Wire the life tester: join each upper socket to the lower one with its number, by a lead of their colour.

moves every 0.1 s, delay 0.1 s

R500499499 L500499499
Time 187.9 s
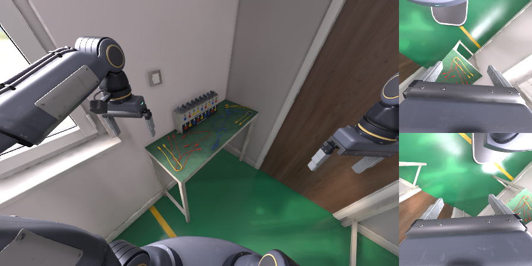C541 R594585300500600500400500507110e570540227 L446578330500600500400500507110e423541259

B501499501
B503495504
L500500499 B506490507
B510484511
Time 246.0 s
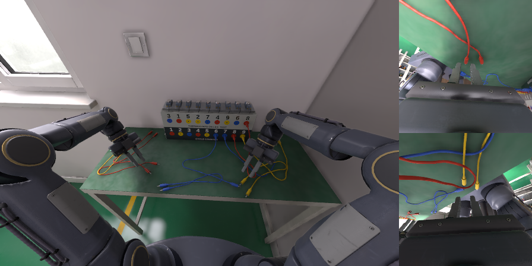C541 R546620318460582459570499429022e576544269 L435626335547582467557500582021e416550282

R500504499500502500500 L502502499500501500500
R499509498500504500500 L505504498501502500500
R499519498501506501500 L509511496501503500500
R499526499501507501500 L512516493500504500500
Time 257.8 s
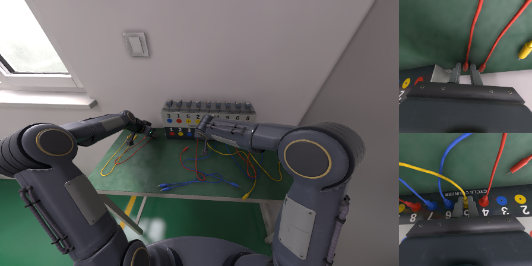C541 R510625377505580560400500507011e548545283 L435635393528582550413500549021e417555292

R502498519505499500500
R502498518 L501501500500500500500
R502498512503500501500
R502498507502500501500
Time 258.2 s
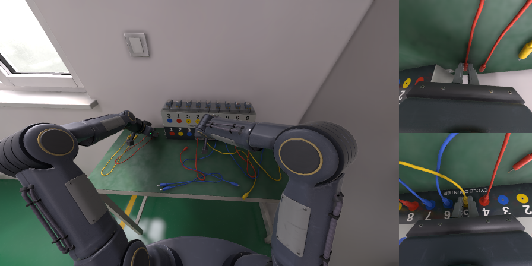C541 R510625379504579561400501506011e548546285 L435635394528582550413500549010e417555293

R501498503500500500500
R501498500499500500500
R501498500
hold
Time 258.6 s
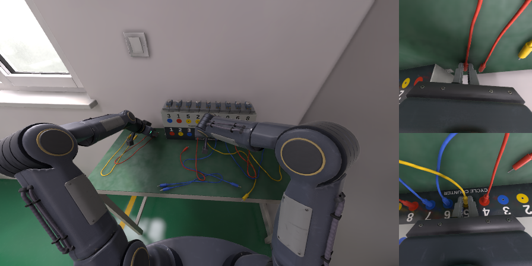C541 R510625378504580560400501506011e548546284 L435635393528582550413500549010e417555292

hold
L501499499
L501495499
L501486497
L501475494501499500500
L507467485503496499500
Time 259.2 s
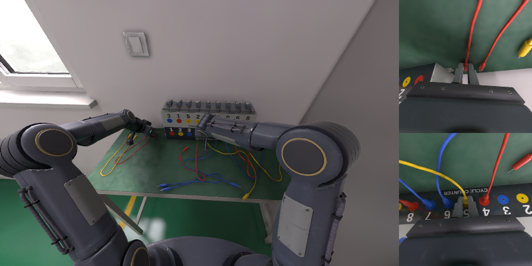C541 R510625378504580560400501506011e549546284 L435633393528582550413500548010e418554291

L514464476505493498500
L521463467507490497500
L525465461507488497500
L530472461504486498500
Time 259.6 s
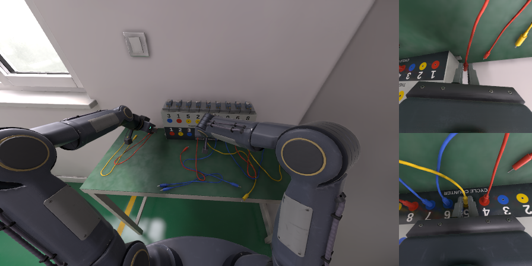C541 R510625378504580560400501506011e548546284 L440619384525578558408499540010e421546277

L533480464501485499500
L536490471497484500500
L536501479492483501500
L528511494491485501500
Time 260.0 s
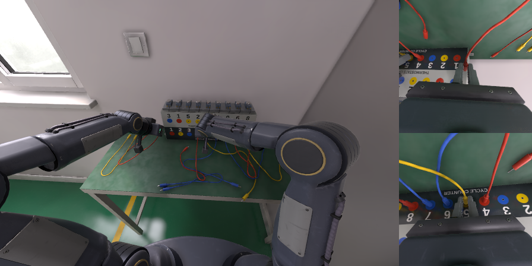C541 R510625378504580560400500506011e548546284 L453611370514576564402500521010e424541261

L519515508493490501500
L509513513
L504507509
L501502504
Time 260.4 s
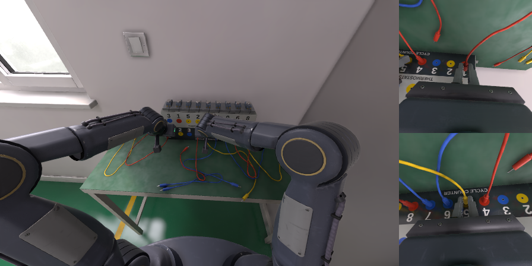C541 R510625378504580560400500506011e548546284 L461616371504582557400500507010e428541270

hold
hold
hold
L501502500
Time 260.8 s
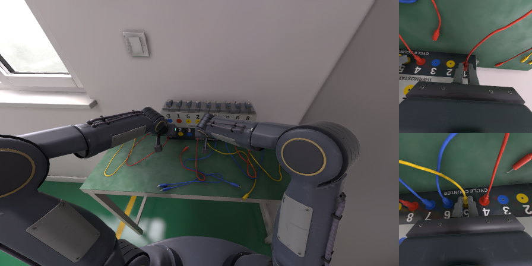C541 R510625378504580560400500506011e548546284 L461617372504582557400500507010e429541271

L501506502
L501514506
L501518508
L501517510500499500500
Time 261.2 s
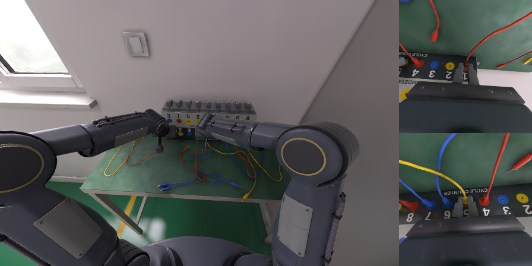C541 R510625378504580560400500506011e548546284 L462621374504582557400500507010e430542273

L501511512
L501505513501500500500
L501500514502500500500
L502499516503500500500
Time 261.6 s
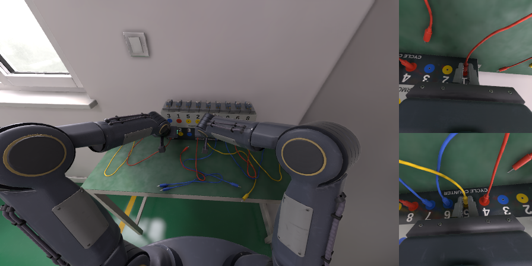C541 R510625378504580560400500506011e548546284 L462625378503582557400500506010e432543279

L502498519505500499500
L502497521506501499500
L502498520506500500500
L501498512504500500500
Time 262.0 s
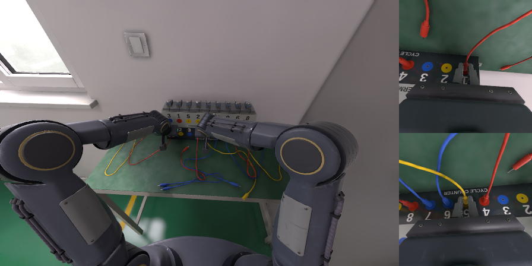C541 R510625379504580560400500506011e548547285 L462625382504581558400500506010e433544283

L501498507502500500500
L501499502500501499500
L501499499499500500500
L502499499
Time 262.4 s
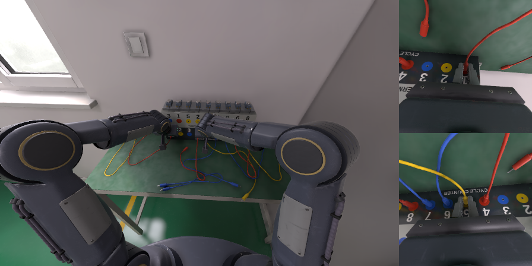C541 R510625378504580560400500506011e548546284 L462625382504582557400500506010e433544282

L502499499500500500500
hold
hold
L502499499500501500512
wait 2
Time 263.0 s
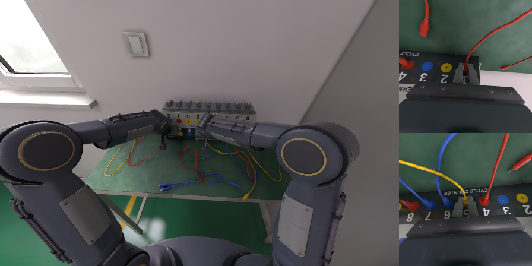C541 R510625378504580559400500506011e549546284 L462625381503582557400500506010e433544282

hold
hold
hold
R501498500500500500511
L500497498
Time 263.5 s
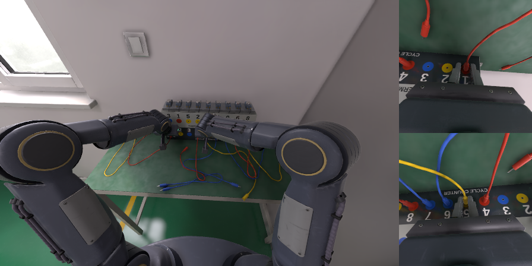C541 R510625378504580559400500506011e548546284 L462625381504582557400500507022e433544282

L499493496
R501496499 L498486490500499500500
R500493496501501500500 L493481486
R497486489 L476482488500497500500
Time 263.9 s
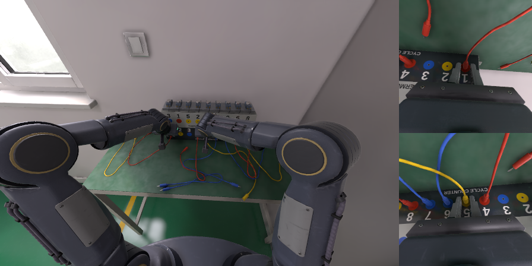C541 R510625378504580559400500506022e549546284 L462623380503582557400500506022e432543280

R493480483500503500500 L456489492500496500500
R480483478499510500500 L441496496500494500500
R465491476499517500500 L434500498500493500500
R451498473499524500500 L430501500500493500500
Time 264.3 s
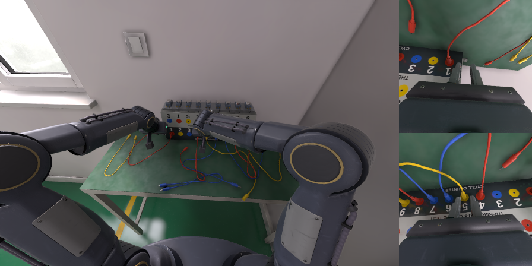C541 R507618372507580559401500512022e547544280 L446618377500582557400500501022e427542272

R447501473499526501500 L433502500500494500500
R446502473499526501500 L436503500501494500500
R454505477499524501500 L445506501501494500500
R469513486499518501500 L462512505
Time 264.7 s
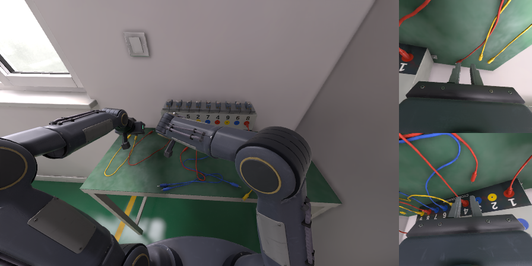C541 R486618362526581552411500545022e526548280 L419619377496582557400501492022e423543270

R485520496500510500500 L481518507500498501500
R498517502500504500500 L495514506500499501500
R501510501 L499508503
hold
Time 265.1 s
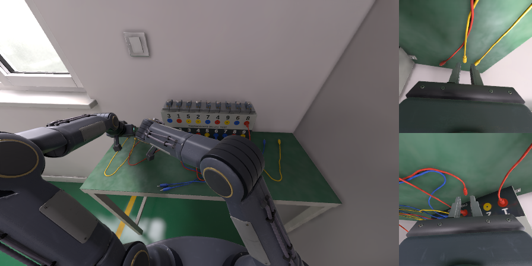C541 R477625359534582546420500560022e514555282 L409625379493582557401500488022e421545274

L501500499
L501500499
hold
hold
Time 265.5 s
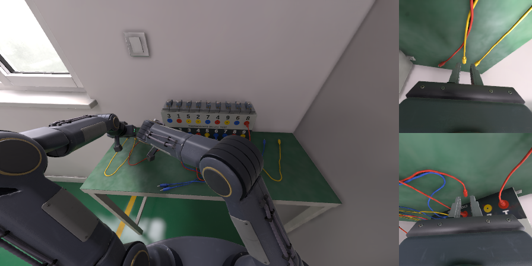C541 R478626359534582546420500560022e514555283 L408626380493582557401500488022e421545275

hold
R501500499
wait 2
L502498499
hold
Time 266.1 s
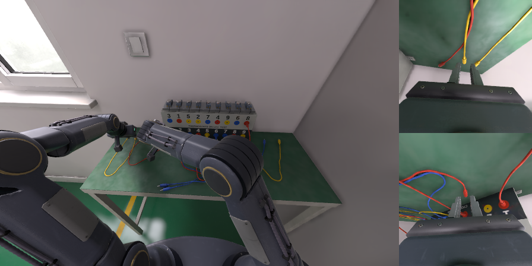C541 R478626359534582546420500560022e514555283 L408626380493582557401500488022e421545275

hold
hold
R502501501 L501501501500499500500
R503504502 L501504504500497500500
R506511506500501500500 L501510509500496500500
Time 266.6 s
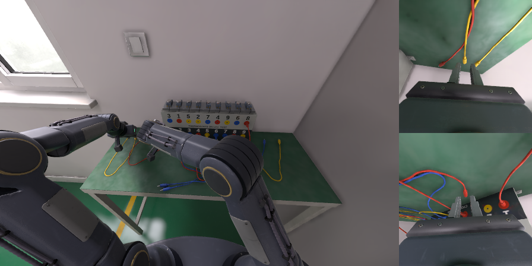C541 R478626359534582546420500560022e514555283 L409626380493582557401500487022e421545276

R509516508 L501515513500496500500
R509518509 L501517513
R508516508 L499516511
R505510505 L498510506
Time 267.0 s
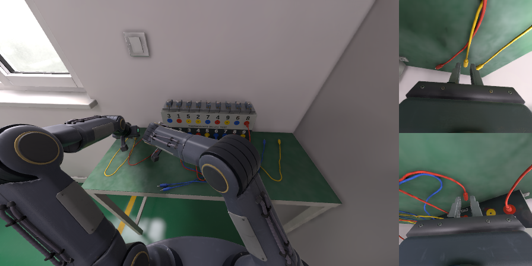C541 R480632363535582546421500561022e514557285 L409632385490582556402500483022e422548282

R504505503 L500505504
hold
hold
hold
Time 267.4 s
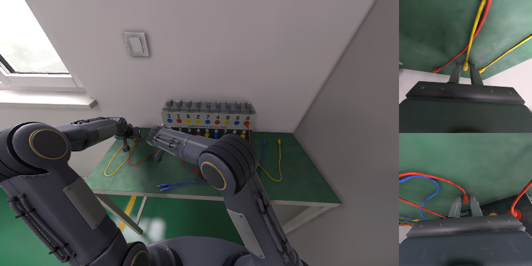C541 R482635364535582546420500561022e514558287 L408635387490582556402500483022e422549286

R501500499500500500478 L501501500500500500478
hold
hold
R500500500
hold
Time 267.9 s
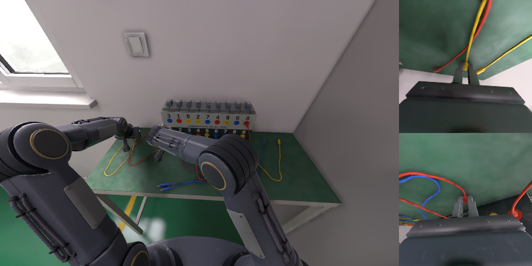C541 R482635364535582546420500561010e514558287 L408635387490582556402500482010e422549286

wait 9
R499499498
R497498495
R493496490
R490492485
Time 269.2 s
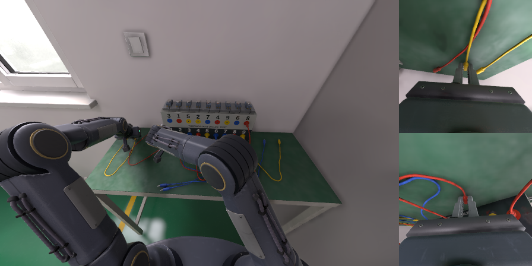C541 R481635363535582546420500561010e513558286 L408635387490582556402500482010e422549286

R488482483
R490472483
R499462489498498501500
R510456494496495502500
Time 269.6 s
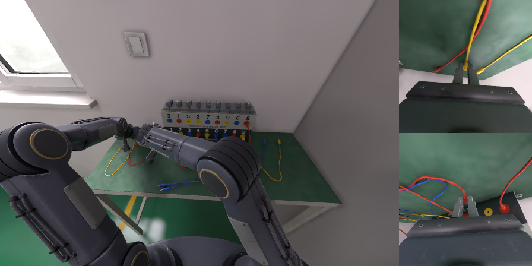C541 R476627357534582546420500560010e513556282 L408635387490582556402500483010e422549286

R527458500493490505500
R540465502491485506500
R550470505492482505500
R555467505495480503500
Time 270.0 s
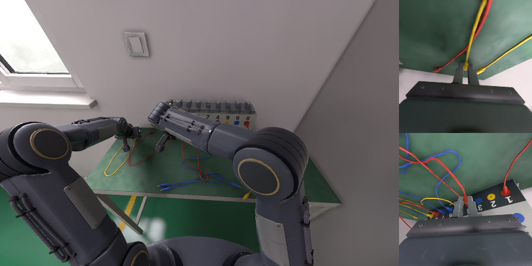C541 R488611357522588542411500546010e528548280 L408635387490582557402500483010e422549286

R556466506500480500500
R556465507505480498500
R550470508508482498500
R543475510510485498500
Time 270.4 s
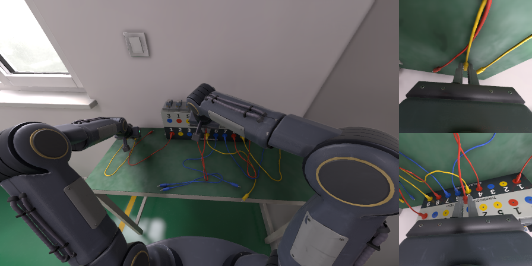C541 R510598360509587548402499520010e551541272 L408635387490582557402500483010e422549286

R531487516509489498500
R518500520505494499500
R508505516502498500500
R503503509
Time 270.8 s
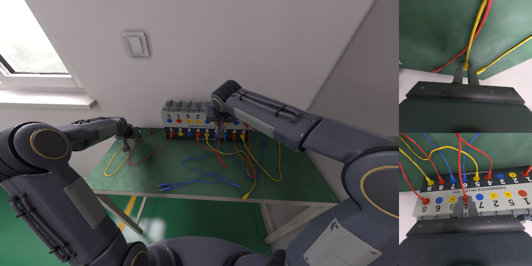C541 R521594367504582557400500506010e561540267 L408635387490582557402500483010e422549286

R500501502
hold
R500500499
hold
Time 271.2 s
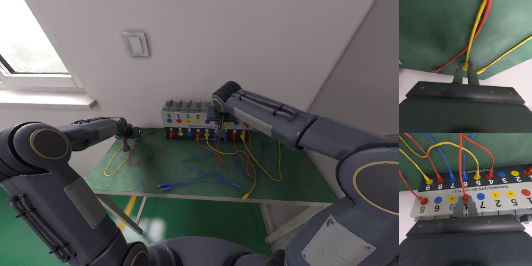C541 R521595368503582557400500507010e561540268 L408635387490582557402500483010e422549286

hold
R500502500
R500507502
R501514505
R501519508
R501517510
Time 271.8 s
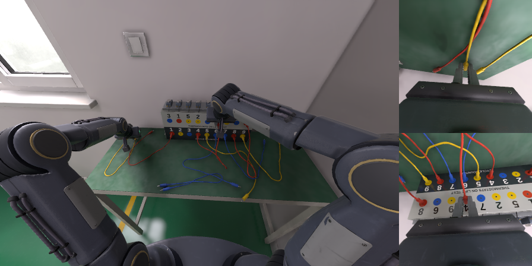C541 R521598370503582557400500507010e560541270 L408635387490582557402500483010e422549286

R501512511
R501505513501499500500
R501501514502499500500
R501499516504500500500
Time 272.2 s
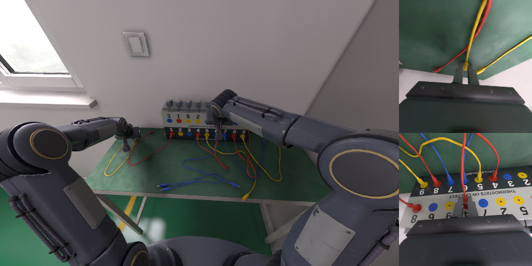C541 R522603374503582557400500506010e559542274 L408635387490582556402500483010e422549286

R501499517505500500500
R501498518505500500500
R501499516
R501499512
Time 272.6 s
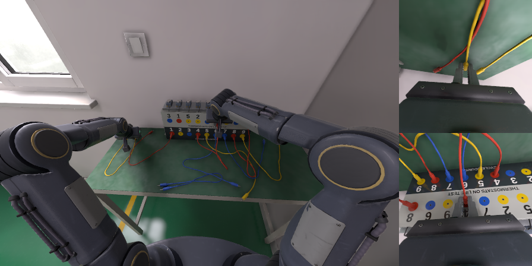C541 R522603378504581558400500506010e557543277 L408635388490582557402500483010e422549287

R501499508502500500500
R501499503500500500500
R500500500499500501500
R500500500
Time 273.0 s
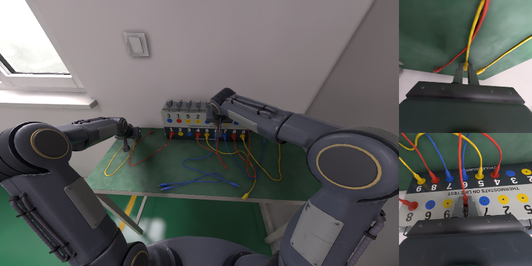C541 R522603378504582557400501506010e557543277 L408635387490582556402500483010e422549286

hold
hold
R500500500500500500512
hold
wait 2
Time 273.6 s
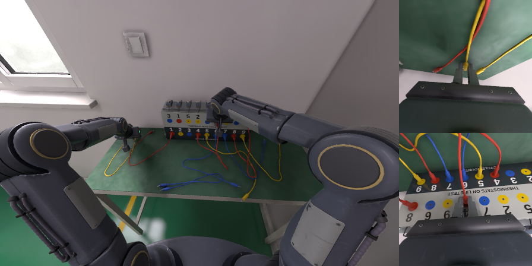C541 R522603378504582557400500506010e557543277 L408635387490582556402500483010e422549286

hold
hold
R500497498 L500499500
R500496497 L500497499
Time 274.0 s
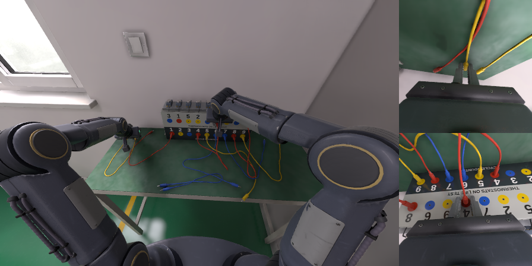C541 R522603378504582557400500506022e557543276 L408635387490582556402500483010e422549286

R500491493 L502489498
R501483485500501500500 L504478496
R502482473500507500500 L516472491497502499500
R505489461500515500500 L533475485493504499500
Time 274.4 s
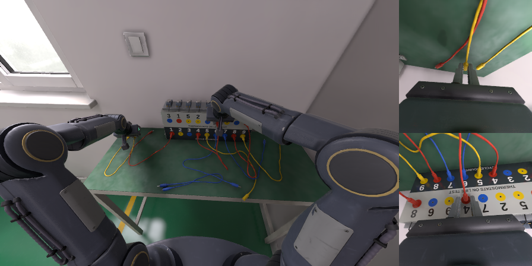C541 R522599374504582557400500508022e558542274 L409630386490582556402500483010e422548283

R508500451499524500500 L549481481491505499500
R510506442499531500500 L560485479491506499500
R511510439499535501500 L564486477492507499500
R512511440499537501500 L565486478496507500500
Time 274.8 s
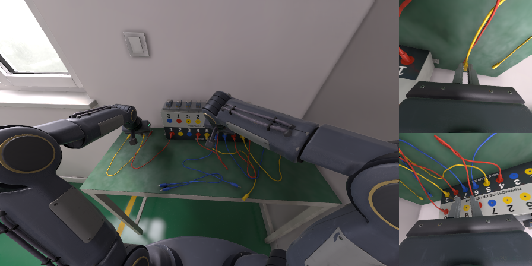C541 R525599353523583551409500542022e559539263 L430622378495588546400500490010e426545278

R513511443498538501500 L566486479500507500500
R512511447498538500500 L566486479504507500500
R511512453499538501500 L562486481507507500500
R511512457499538501500 L559486484510506500500
